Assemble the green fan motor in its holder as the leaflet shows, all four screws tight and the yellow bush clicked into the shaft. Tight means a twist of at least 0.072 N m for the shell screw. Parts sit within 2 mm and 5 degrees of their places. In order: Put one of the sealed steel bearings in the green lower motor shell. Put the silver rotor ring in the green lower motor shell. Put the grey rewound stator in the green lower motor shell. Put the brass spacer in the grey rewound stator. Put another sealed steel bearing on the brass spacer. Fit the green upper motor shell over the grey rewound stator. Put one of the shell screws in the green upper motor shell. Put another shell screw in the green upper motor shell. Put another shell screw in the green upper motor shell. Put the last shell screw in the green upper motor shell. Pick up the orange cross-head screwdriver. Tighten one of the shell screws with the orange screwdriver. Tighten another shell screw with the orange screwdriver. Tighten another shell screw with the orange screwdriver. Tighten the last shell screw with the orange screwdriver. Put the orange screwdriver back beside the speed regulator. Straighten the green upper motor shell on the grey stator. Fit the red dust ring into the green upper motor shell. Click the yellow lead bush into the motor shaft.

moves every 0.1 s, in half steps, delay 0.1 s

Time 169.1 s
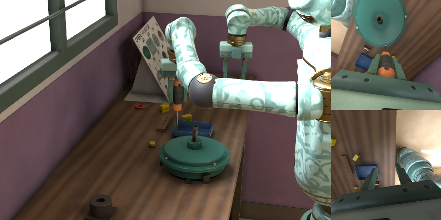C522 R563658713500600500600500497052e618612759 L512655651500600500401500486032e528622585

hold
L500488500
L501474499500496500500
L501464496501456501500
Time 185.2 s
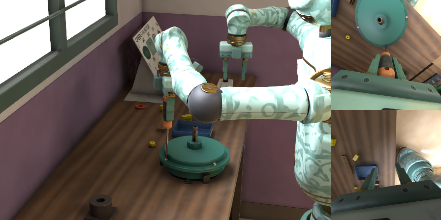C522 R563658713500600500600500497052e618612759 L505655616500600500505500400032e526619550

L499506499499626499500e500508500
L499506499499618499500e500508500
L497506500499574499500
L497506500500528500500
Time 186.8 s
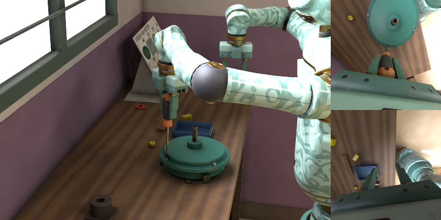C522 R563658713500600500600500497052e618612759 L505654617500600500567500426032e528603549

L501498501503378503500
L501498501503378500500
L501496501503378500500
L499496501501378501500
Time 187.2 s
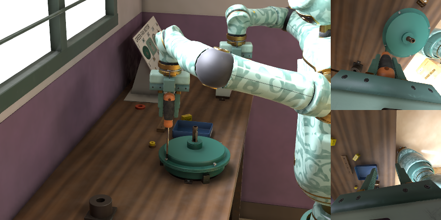C522 R563658713500600500600500497052e618612759 L505654617500600500600500506032e530594549

L497498500503380503500
L499498499503378503500
L500498497501378501500
L499498499501378501500e512472513
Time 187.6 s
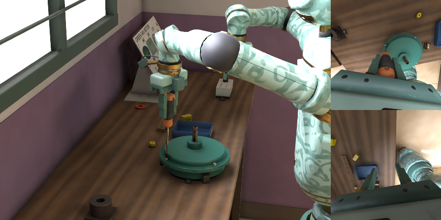C522 R563658713500600500600500497052e618612759 L504654617500600500557500582032e533586552

L500498500503378503500e506486508
L499500499503380503500e500500500
L500508497501390501500e496510496
L500512497501408501500e496508499
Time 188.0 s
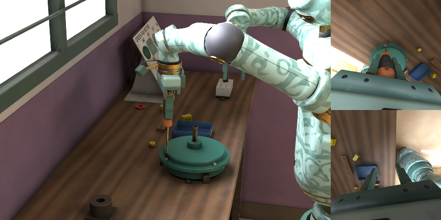C522 R563658713500600500600500497052e618613759 L504654617500600500472500596032e535582554

L500508500501442501500e502496504
Le502496504
L500506500500530500500
L501504501499580499500
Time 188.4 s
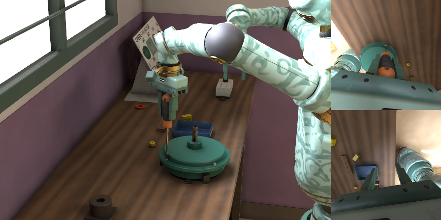C522 R563658713500600500600500497052e618612759 L504655617500600500433500574032e535582554

L501504501499608499500
L501504501499620499500
L503504500500624497500
L503504500500624497500
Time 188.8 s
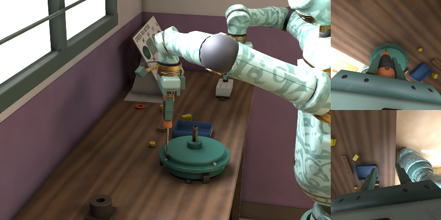C522 R563658713500600500600500497052e618612759 L504655617500600500495500600032e532589552

L504504501499626499500
L506506500497624497500
L504506498498624496500
L503506497498626496500
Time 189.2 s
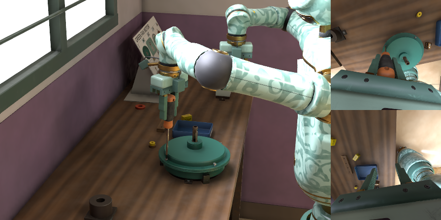C522 R563658713500600500600500497052e618612759 L505655617499600500575501566032e529598549

L503506497498624496500
L504506498497624497500
L503506497497624497500
L503506497497628497500
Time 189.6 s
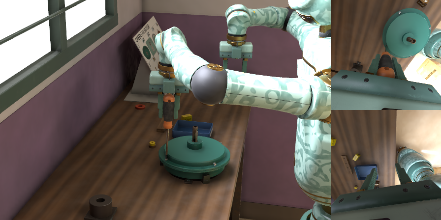C522 R563658713500600500600500497052e618612759 L505655617499600500599501483032e527606549

L501506496498624496500
L500506497497624497500
L500506497497626497500
L500506497497626497500
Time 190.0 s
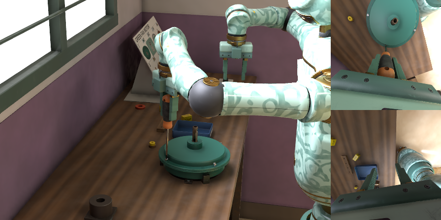C522 R563658713500600500600500497052e618612759 L505655617500600500548500412032e526615549

L500506497499628499500
L499506499499624499500e499528507
L497506500499626499500e500510503
L497506500499616499500
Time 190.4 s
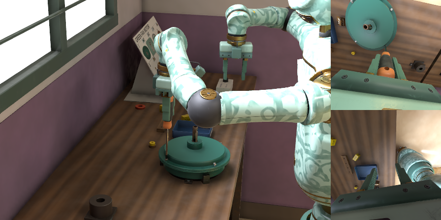C522 R563658713500600500600500497052e618612759 L504655616500600500461500408032e526621551

L500506500500574500500
L500506500500532500500
hold
hold
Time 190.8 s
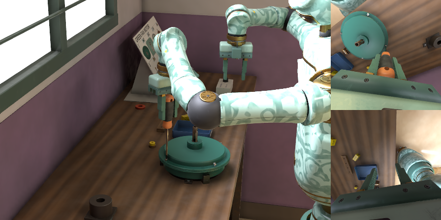C522 R563658713500600500600500497052e618612759 L504655616500600500418500442032e526623552

L500498500501452501500
L501490499501402501500
L503490497501380501500
L504492498501378501500
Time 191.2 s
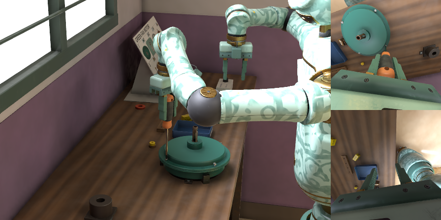C522 R563658713500600500600500497052e618612759 L504654616500600500442500418032e526619551

L504496501503378503500
L503498500503376503500
L501498499501376501500
L501498501501376501500
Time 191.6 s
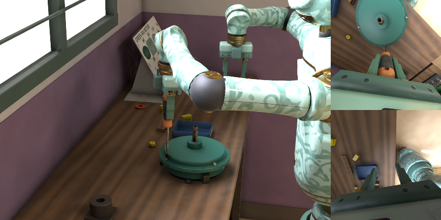C522 R563658713500600500600500497052e618612759 L505654616500600500528500404032e527609548

L501496501501378501500
L501496501501378501500
L501498501501378501500
L500498503503380503500
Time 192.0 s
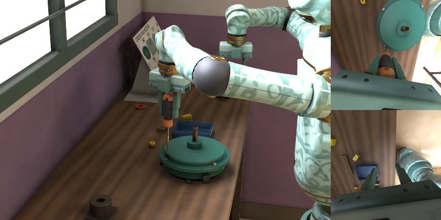C522 R563658713500600500600500497052e618612759 L505654617500600500593500463032e529599549

L499498501503378503500
L500498500504376501500
L499498499503378500500
L500498500501380501500
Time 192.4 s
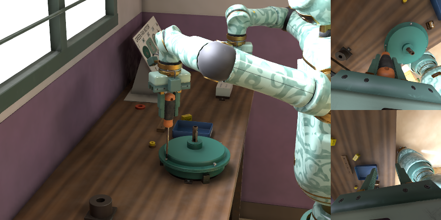C522 R563658713500600500600500497052e618612759 L505654617500600500587500550032e531591550

L499496499501378501500
L499496499503378503500e515466513
L499498499503378503500e507484507
L500502497501382501500e502496504
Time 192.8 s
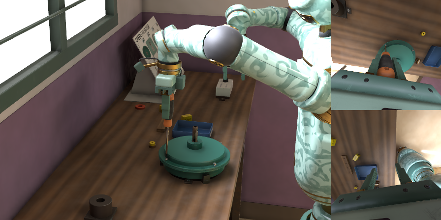C522 R563658713500600500600500497052e618612759 L504653617500600500515500599032e535583553

L500508497501390501500e496508499
L499510499501408501500e496510496
L501508499501442501500e500502497
hold
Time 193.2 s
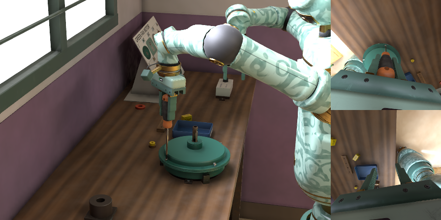C522 R563658713500600500600500497052e618612759 L504655617500600500441500581032e534583554

L500504500500532500500
L501504501499578499500
L501504501499608499500
L501504501499620499500
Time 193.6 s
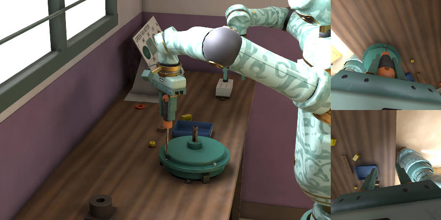C522 R563658713500600500600500497052e618613759 L504655617500600500454500589032e533585553

L504504501500624497500
L504504501498626496500
L504504501497628497500
L503504500498626496500
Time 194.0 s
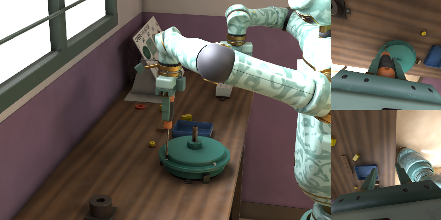C522 R563658713500600500600500497052e618613759 L504655617499600500538500592032e530594550

L504504498498626496500
L504504498500626497500
L504504498498626496500
L504504498498626496500
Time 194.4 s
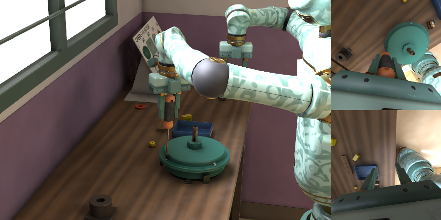C522 R563658713500600500600500497052e618613759 L505655617499600500596501528032e528603549

L503504497498626496500
L503506497498626496500
L503504497497624497500
L503504497497624497500
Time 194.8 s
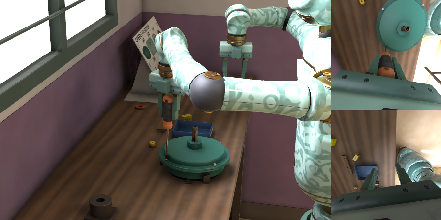C522 R563658713500600500600500497052e618613759 L505655617500600500581500441032e526611549

L500504497497626497500
L500504497497626497500
L499504499499626499500
L499504499499626499500e500524506
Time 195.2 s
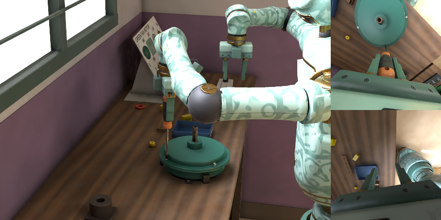C522 R563658713500600500600500497052e618613759 L505655616500600500505500400032e526619551

L497504500499624499500e501512501
L497506500499616499500e500506500
L497506500499574499500
L499506499500530500500
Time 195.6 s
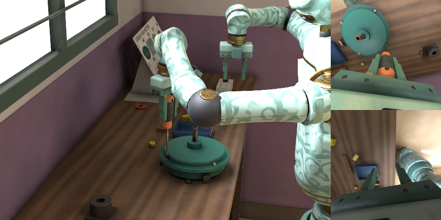C522 R563658713500600500600500497052e618612759 L504655616500600499426500432032e526621552

hold
hold
L500498500501452501500
L501492499501402501500
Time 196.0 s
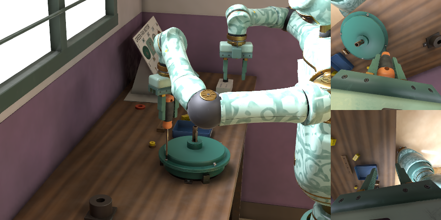C522 R563658713500600500600500497052e618612759 L504655616500600500418500442032e526622551

L501490499501380501500
L504492498503380503500
L504496498503378503500
L503498500501376501500
